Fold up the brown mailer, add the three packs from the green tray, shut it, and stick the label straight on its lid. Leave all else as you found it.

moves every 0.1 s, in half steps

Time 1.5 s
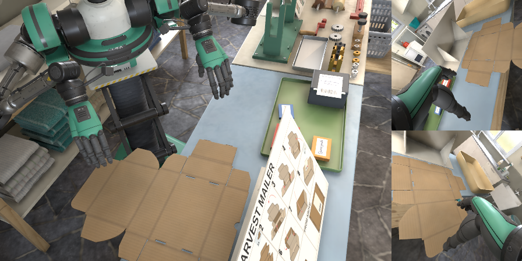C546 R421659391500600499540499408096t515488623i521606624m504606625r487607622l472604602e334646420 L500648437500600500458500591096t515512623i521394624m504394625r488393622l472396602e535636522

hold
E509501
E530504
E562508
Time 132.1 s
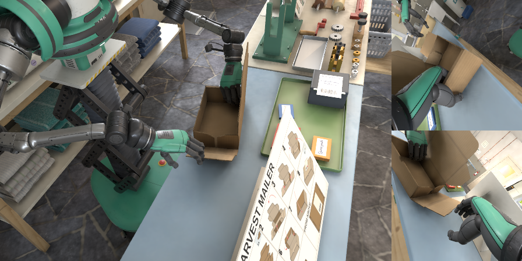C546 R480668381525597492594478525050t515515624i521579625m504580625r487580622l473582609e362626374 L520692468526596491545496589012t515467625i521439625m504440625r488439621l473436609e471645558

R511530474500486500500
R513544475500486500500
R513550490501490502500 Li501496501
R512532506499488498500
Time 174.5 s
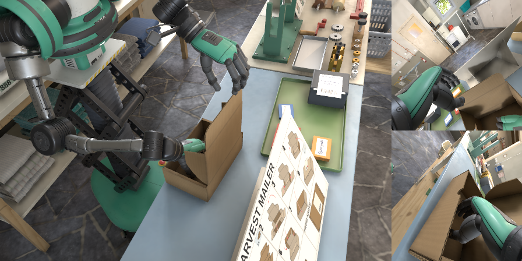C546 R487692392529594484555497583043t515518624i521575625m504575625r487576622l473578609e384658402 L510618395518598489416521551034t515478624i521429625m504429625r487428622l472426609e477597496

Rt500501500
L504514495
L505534494e502500503
L505546494e505494506
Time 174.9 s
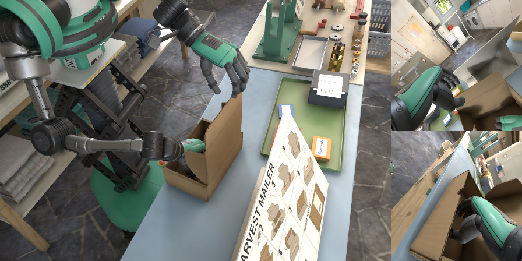C546 R487692391529594484555497583043t515518624i521576625m504575625r487576622l473578609e384658402 L510621394518598489417521551034t515478624i521429625m504429625r487428622l472426609e477597496

L508548494e503496500
Ri502507501 L506538495e501500502
L506520498
hold
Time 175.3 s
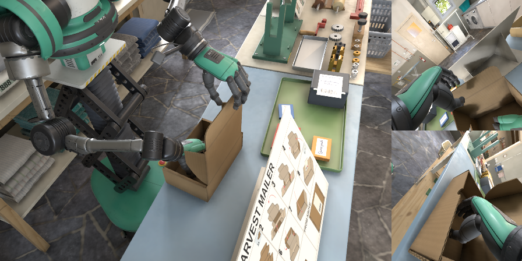C546 R487692391529594484555497583043t515518624i521576625m504575625r487576622l473578609e384658402 L510628394518598489416522551034t515478624i521429625m504429625r487428622l472426609e478597497

Rt499501500
hold
Lt500495500i500505500m500505500r500506500l500506500
Rt500499500
Ri501506501 Lt500495500i500506500m500505500r500506500l500505500
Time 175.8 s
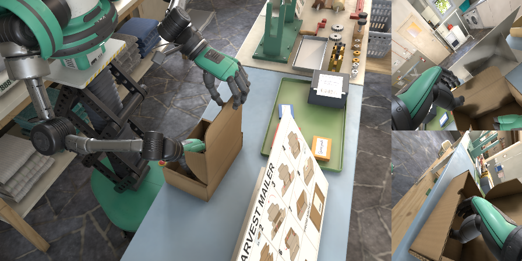C546 R487692391529594484555497583042t514519624i521576625m504575625r487576622l473578609e384658402 L510628394518598489416522551027t515474624i521432626m504432625r487432622l472431609e478597497

Lt500496500i500506500m500505500r500506500l500505500
Lt500496500i500505500m500505500r500506500l500505500
Lt500496500i500506500m500505500r500506500l500505500
Lt500496500i500506500m500505500r500506500l500505500
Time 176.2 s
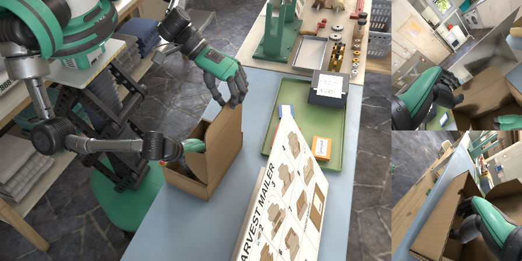C546 R487692392529594484555497584043t514518624i521575625m504575625r487576622l473578609e384658402 L511628394518598489416522551016t515470624i521439626m504438625r487439622l472436609e478597497

Lt500496500i500506500m500505500r500506500l500505500
Lt500496500i500506500m500505500r500506499l501505500
Rt501500500 Lt499495500i500506500m500505500r500506499l501505500
Lt499495500i500505500m500505500l500505500
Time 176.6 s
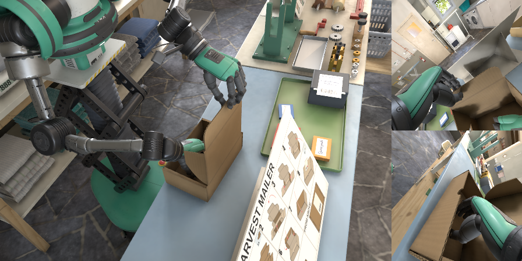C546 R487692392529594484555497584043t514518624i521575625m504575625r487576622l473578609e384658402 L511628394518598489416522551005t515465624i521446626m504444625r487447621l473443609e478597497

L502502499t500495500m500505500l500505500
Ri502506502 Lt500496498i500504498m500501499r500501500l500506500
Lt501488496i500508497m500501499r501502499
Lt502481492i499511495m500503497r501503499
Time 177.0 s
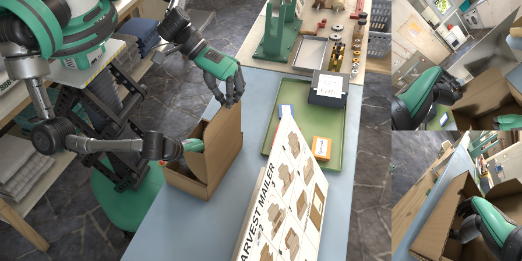C546 R487691392529594484555497584042t515518624i521575626m504575625r487576622l473578609e384658402 L510628394518598489417522551000t515463624i521449626m504447625r487448622l472449609e478597497

Ri502507501 Lt502479491i499511495
Lt502479491i498512495m501504498
L489504506r500503498e507492510
L466508521498500497500t502480492e519486525
Ri502508500 L466512521495500494500l501502499e520492530
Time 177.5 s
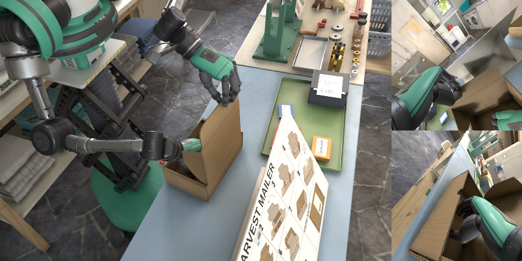C546 R487691392529594484555497584042t515518624i521575626m504575625r487576622l473578609e384658402 L507629396520597488417523551000t515462624i519449625m505448624r487448621l472449609e480595500

L492514506495500494500t503480492
L511514494493498488500
L514518492487498480500
L512522493482500473500e507528512
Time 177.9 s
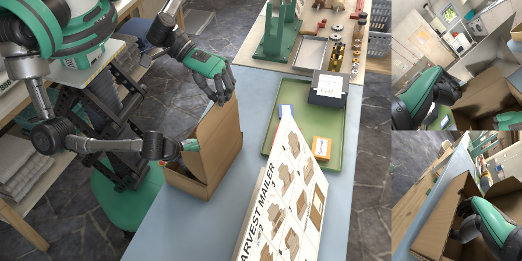C546 R487692391529594484555497583042t515518624i521576625m504575625r487576622l473578609e384658402 L506629396531593482420536549000t515462624i519449625m505448624r487448621l472449609e482596503

L509526496481500472500
L506532498481498472500r501502500l501501500
Ri502506501 L504538499480498470500
L506544498481498472500
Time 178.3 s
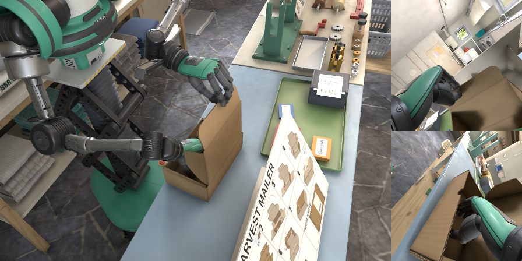C546 R486692392530594484555497583043t515518624i521576625m504575625r487576622l473578609e384658402 L507629396552579469433561542000t514461623i519448626m505447624r487447622l472446610e483600505

L506550498481498472500
L506550498481500472500
L506546498478500471500
L503544498479500473500e484560495
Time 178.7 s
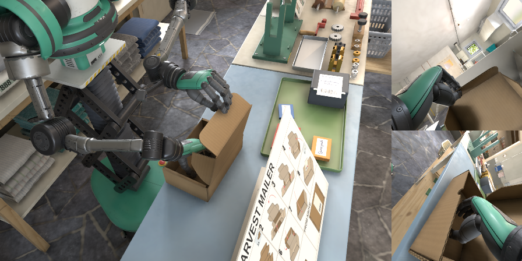C546 R487692392529594484555497583043t515518624i521576625m504575625r487576622l473578609e384658402 L507636396568560459449580531000t515461624i519448626m505447624r488448622l473449609e482608505

L503544498482500473500e479568496
L503544498482500473500e475566494
Rt499500500i502506501 L505544496482500473500e470560490
L503538498487500480500e473546491
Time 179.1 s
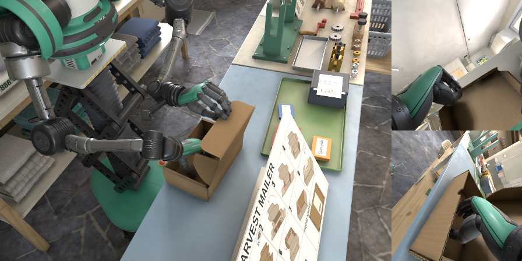C546 R487692392529594484555497583043t515518624i521576625m504575625r487576622l473578609e384658402 L508643396579538452467592520000t515462624i519448626m505447624r488448622l473449609e477621503

Le484524495
hold
hold
Rt501500500
Lt501489496i501507497m500502499r500501500
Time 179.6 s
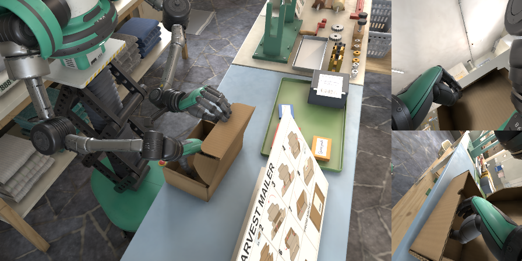C546 R487692392529594484555497583043t515518624i521576625m504575625r487576622l473578609e384658402 L507644396581533451472595517000t515462624i519448626m505447624r488448622l473449609e475624503

Lt501500500i500501500m500501500r500501500e497510502
L505508496t500501500i500499500m500499500r500499500l500499500
Lt500501500i499499500m500498500r500498500l500498500
Lt500501500i499496501m500497500r500497500l500497500
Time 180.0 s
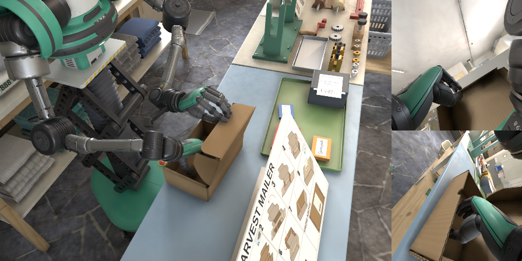C546 R487692392529594484555497583043t515518624i521576625m504575625r487576622l473578609e384658402 L507644396580534451471594517004t515465625i519447626m505445624r488446622l473448609e475625503

Lt500502500i499496500m500497500r500497500l500496500
Ri502505501 Lt500508499i500486498m500491500r500492499l500489500
Ri502505502 Lt500513500i501482496m500491500r500486500l500482500
Lt500516500i502479496m500484500r499479500l499483500
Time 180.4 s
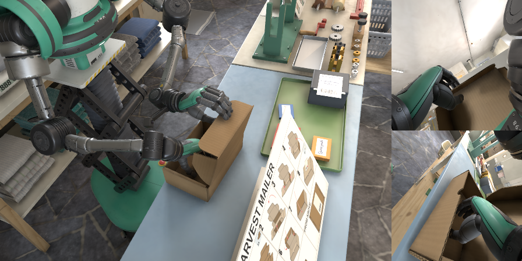C546 R487691392529594484555497583042t515518624i521575626m504575625r487576622l473578609e384658402 L507645396580534451471594517026t515474624i519431624m505435625r488435622l473434609e475625503

Lt500510500i502486499m499484500r500483499l500489500
Ri502506501 Li502496502m499484500r500491499l500491500
Li501502502m499494500r500499500
Lm500502500
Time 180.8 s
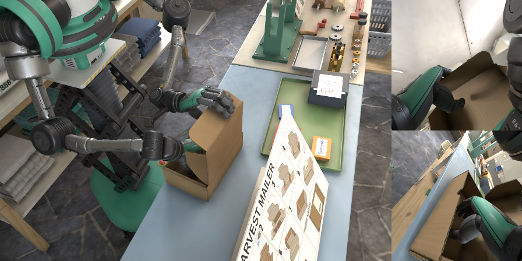C546 R487691392530594484555497583042t515518624i521575626m504575625r487576622l473578609e384658402 L508645396580534451471594518045t515481624i521424625m504419625r487423621l473422609e475625503

Ri502506500 L502498499l500498500e498510504
L500496500m500504500r500501500e498514507
L498494501l500500499e500512507
L495490504l500501500e500512510
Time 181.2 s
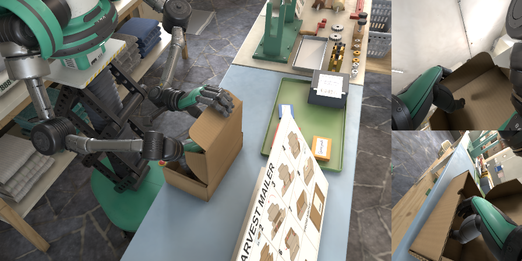C546 R487692392529594484555497583043t515518624i521575625m504575625r487576622l473578609e384658402 L507644396580534451471594518042t515481624i521424625m504424625r487424622l473421609e474627505

L490486507e499518516
Ri501506501 L481478512e500522520
L472470519e504516522
L464462522499500498500
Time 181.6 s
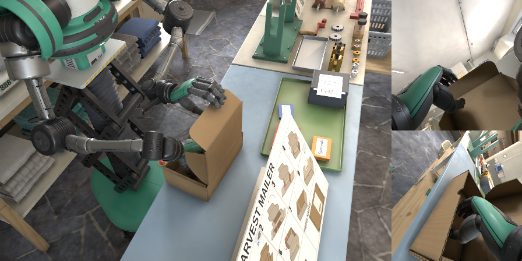C546 R487692392529594484555497584043t515518624i521575625m504575625r487576622l473578609e384658402 L501638400580534451471594518042t515481624i521424625m504424625r487424622l473422609e475631509

L459460526
L466470521
L486486508
Rt500500501
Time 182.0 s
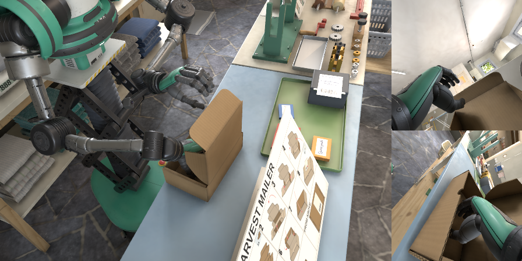C546 R487692392529594484555497584043t515518624i521575625m504575625r487576622l473578609e384658402 L495632403580534451471594518042t515481624i521424625m504424625r487424622l473422609e476631512

L503502498
hold
R499502498t500493500i502512500m500506500r500506500l500506500 L513502518503496508500t500507500i500494500m500494500r500494500l500494500
R498472497t500486500i502519500m500512500r500511500l500511500 L533502550506490521500t500512500i500488500m500488500r500488500l500488499e520498543
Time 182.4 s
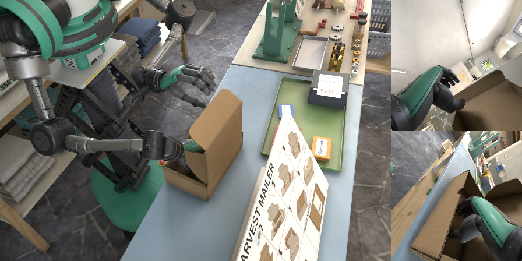C546 R486691391528595484555498584051t515515625i522583626m504578625r487579622l473582610e384658402 L497633406580538453466592518048t515485624i521421625m504421625r487421622l473419610e477631513

R492438503t500485499i502522498m500513500r500513500l500511499 L545502576506488528500t500517500i500484500m500484500r500484500l500488499e527498562
R481412512t500491499i499506499 L546500588507488530500t500518500i500485500m500483500r500484500l500488497e525498569
R470408513501498504500i498497500l500503499 L545500589509486531500i500489500r500489500e519498568
R466408501504496509500i498493501 L544498585509486531500l500494497e515496566
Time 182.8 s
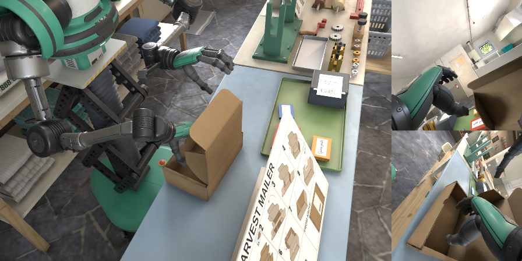C546 R482673393526595484554499584072t515504624i521592625m504589625r487590622l473589609e383656399 L507634425572558463444581519086t514504624i521403625m504403625r487403622l473406607e482631528

R466410485508494514500 L546502581509486531500e513494563
R467412473509492518500 L549502581509486531500i500499500l499496498e510492563
R467412470511490522500t500501500e525444443 L550502583509486531500e507488562
R464412469513490523500e513422428 L548502584510486530500e506486561
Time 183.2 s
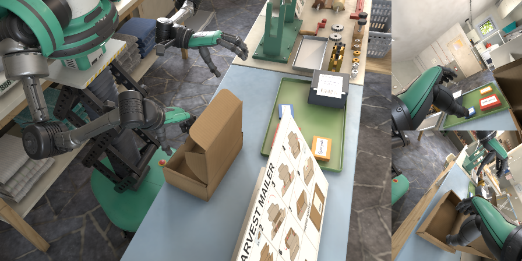C546 R474654388514599492549500587071t515504624i521590625m504589625r487590622l472592608e388647389 L517635444559576474425564516088t514505624i521402625m504402625r487402622l473405607e485629543

R463412468511490524500e506412425 L547502585510486530500e504484558
R463412468511490524500e506408435 L547502585509486531500e501484557
R471432475510492517500e505430456 L548502584509486531500e498482554
R486468488506496508500e501466482 L550502583509486531500e497478550
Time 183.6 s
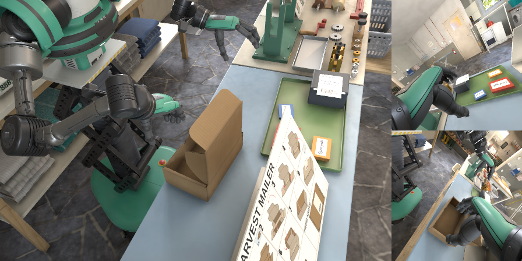C546 R466638383501600500543500590070t515504624i521590625m504589625r487590622l472592608e389630376 L527636463541590485411543511088t514505624i521402625m504402625r487402622l473404607e485625556

R498494497 L550504585509486531500e496478548
L550502585509486531500e495478544
L550504585509486531500e495478536
L551502584510486530500e496478531
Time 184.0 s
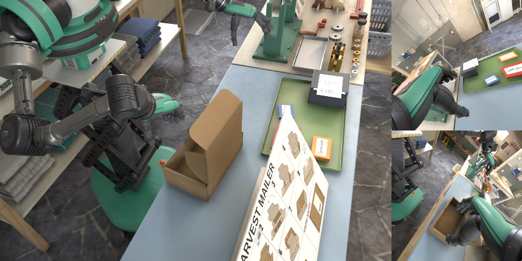C546 R466638383500600500543500590070t515504624i521590625m504589625r487590622l472592608e389629376 L537637482520598493402520503088t514505624i521402625m504402625r487402622l473404607e484620566

L550504583510486530500e498478527
L548504584509486531500
L538502567507490525500
L519500531
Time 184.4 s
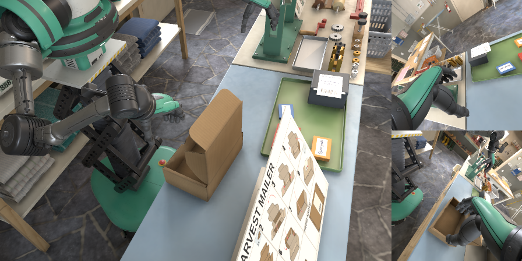C546 R467638383500600500543500590070t515504624i521590625m504589625r487590622l472592608e389629376 L545638498500600499400500496088t514505624i521402625m504402625r487402622l473404607e483616570

L503500508501498502500
hold
L499500498
hold
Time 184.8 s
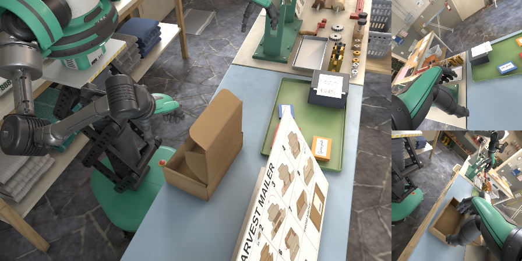C546 R466638383500600500543500590070t515504624i521590625m504589625r487590622l472592608e389629376 L545638498500600499400500495088t514505624i521402625m504402625r487402622l473404607e483616570

hold
R498498501 L497500502
hold
R498500501
hold
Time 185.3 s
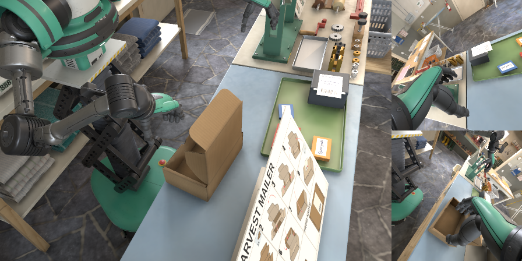C546 R466638383500600500543500590070t515504624i521590625m504589625r487590622l472592608e389629375 L544638498500600499400500495088t514505624i521402625m504402625r487402622l473404607e483616571

hold
B501500499
B503502491
B508506477
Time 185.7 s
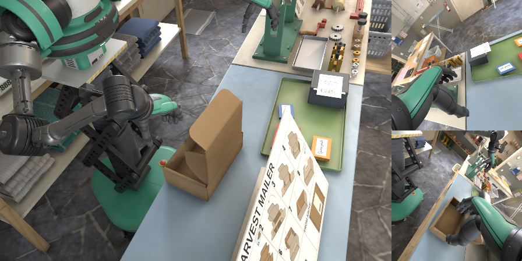C546 R465638382500600500545500590070t515504624i521590625m504589625r487590622l472592608e388629376 L545638495500600499400500498088t514505624i521402625m504402625r487402622l473404607e485616570

B513510462
B518513449
B521515439
B523516433
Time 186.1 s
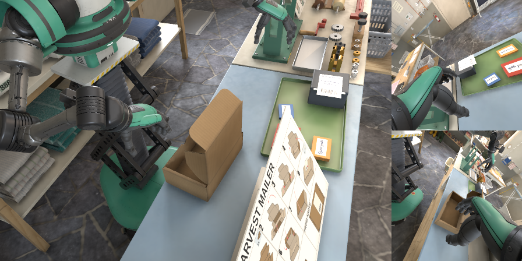C546 R458638375500600500556500583070t515504624i521590625m504589625r487590622l472592608e380629379 L553638476500600499401500511088t514505624i521402625m504402625r487402622l473404607e504616557

B524517431
L498498499 B523516434
B520514442
B516511454
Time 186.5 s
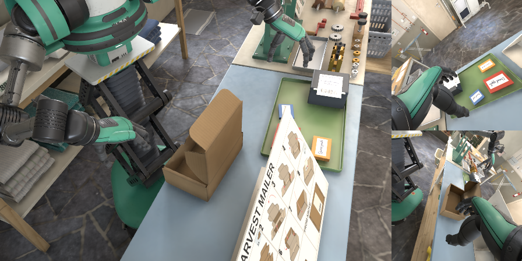C546 R444638365500600500573500569070t515504624i521590625m504589625r487590622l472592608e370629386 L559639444500600500405500532088t514505624i521402625m504402625r487402622l473404607e526616536

B511508467
B506504483
hold
hold
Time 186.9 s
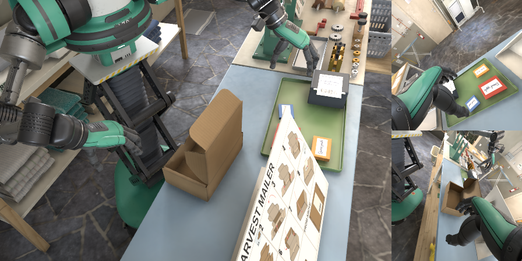C546 R441638364500600500576500565070t515504624i521590625m504589625r487590622l472592608e367629388 L559638437500600500407500536088t514505624i521402625m504402625r487402622l473404607e532616528

hold
hold
hold
hold
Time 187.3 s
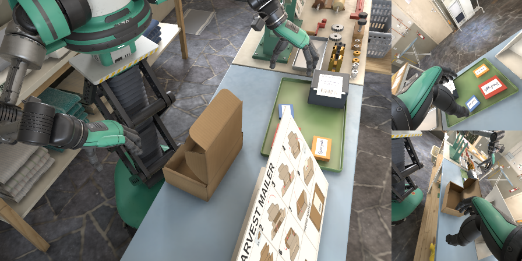C546 R441638364500600500576500565070t515504624i521590625m504589625r487590622l472592608e367629388 L559638437500600500407500536088t514505624i521402625m504402625r487402622l473404607e532616529

hold
hold
R500502500 L500502500
R500512500e489498496 L500512500e497526494
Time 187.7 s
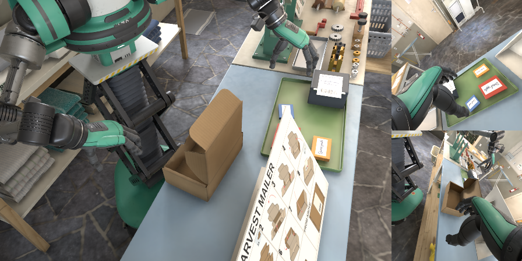C546 R441638364500600500576500565070t515504624i521590625m504589625r487590622l472592608e367629388 L559639437500600499407500536088t514505624i521402625m504402625r487402622l473404607e532616529

R500526500e480504491 L500526500e495554488
R501540498e479514488 L500542500e495570488
R501550498e478522490 L501550498e495574488
R500552500502500501500e482526492 L503552499e497570489
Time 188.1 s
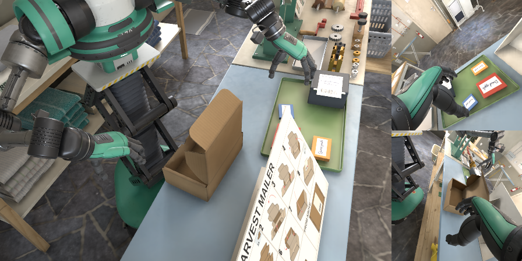C546 R441648364500600500576500565070t515504624i521590625m504589625r487590622l472592608e362632386 L559649437499600500407500536088t514505624i521402625m504402625r487402622l473404607e531630527

R500546500e486528492 L500548500e499566490
R500540500e489530491 L500540500e500560488
R498540499e490532494 L500538500e500558488
R498536499e490530494 L500536500e500556488
